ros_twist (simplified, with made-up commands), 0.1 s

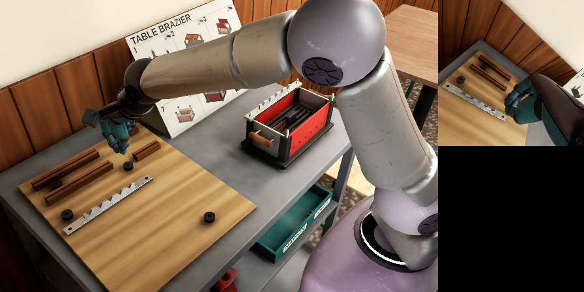R 583 220 174, 0 1 -100, 100 2 0, 0, tips 13 41 123, 20 50 123, 4 56 125, -10 40 66, -22 39 59. Base. Camera -28 526 738, 54 -53 -65, -71 -71 0

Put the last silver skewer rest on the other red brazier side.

twist: {linear: {x: 0.044, y: 0.096, z: -0.107}, angular: {x: -0.01, y: 0.00, z: 0.04}}
gripper: {position: 0.020}
thumb: {thumb_x: 0.000, thumb_y: -0.043, thumb_z: 0.001}
index: {index_x: 0.010, index_y: 0.065, index_z: 0.005}
middle: {middle_x: 0.006, middle_y: 0.041, middle_z: -0.004}
ring: {ring_x: 0.000, ring_y: 0.000, ring_z: 0.000}
little: {little_x: 0.000, little_y: 0.000, little_z: 0.000}
cmd_vel: {linear: {x: 0.000, y: 0.000}, angular: {z: 0.00}}
